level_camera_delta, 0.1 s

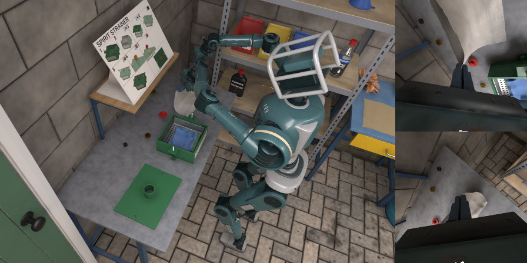R 72 1042 1397, -42 89 16, 81 29 51, 2. L -5 1057 1181, -47 86 18, 38 39 -84, 2. Base. Camera 1228, 7 76 64, 100 -9 0

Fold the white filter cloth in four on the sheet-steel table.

R485526506500500501499 L486525506502500503503
